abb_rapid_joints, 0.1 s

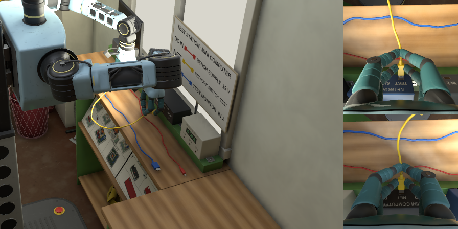R joints 100 24 -117 99 100 -67 -20, 434 -70 62, -7 0 -100, 1 100 0, 0, tips 19 -2 130, 19 6 131, -19 13 131, -19 -11 130. L joints 73 48 -86 108 79 -87 -32, 434 172 62, -5 -1 -100, 3 100 -1, 0, tips 19 3 129, 19 -5 131, -19 -11 131, -19 13 130. Torso joints 664. Base. Camera -293 -1398 1168, 42 69 -59, 88 -46 10
T_ROB_R: MoveAbsJ [100.0,24.3,-117.3,98.9,100.0,-67.1,-19.6], vmax, fine, tool0;
T_ROB_R: g_MoveTo 0.0;
T_ROB_R: Set_thumb [18.8,-2.4,129.5];
T_ROB_R: Set_index [18.6,6.0,131.0];
T_ROB_R: Set_middle [-18.6,12.9,130.6];
T_ROB_R: Set_ring [-18.6,-10.7,130.4];
T_ROB_L: MoveAbsJ [72.9,48.0,-85.6,107.8,78.9,-86.6,-31.7], vmax, fine, tool0;
T_ROB_L: g_MoveTo 0.0;
T_ROB_L: Set_thumb [18.6,3.0,129.2];
T_ROB_L: Set_index [18.6,-5.3,131.2];
T_ROB_L: Set_middle [-18.6,-11.1,130.6];
T_ROB_L: Set_ring [-18.6,12.5,130.3];
Set_torso [664.0];
Set_base [0.0,0.0,0.0];

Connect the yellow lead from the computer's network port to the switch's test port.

T_ROB_R: MoveAbsJ [99.4,23.9,-117.2,97.5,99.9,-67.0,-20.5], vmax, fine, tool0;
T_ROB_R: Set_thumb [18.5,32.2,99.9];
T_ROB_R: Set_index [18.6,-41.5,78.1];
T_ROB_R: Set_middle [-18.6,-35.9,82.8];
T_ROB_R: Set_ring [-18.6,37.2,81.9];
T_ROB_L: MoveAbsJ [72.7,47.4,-85.7,106.5,78.6,-86.2,-32.4], vmax, fine, tool0;
T_ROB_L: Set_thumb [18.6,-31.0,101.2];
T_ROB_L: Set_index [18.6,42.2,76.8];
T_ROB_L: Set_middle [-18.6,37.6,81.3];
T_ROB_L: Set_ring [-18.6,-35.4,82.6];
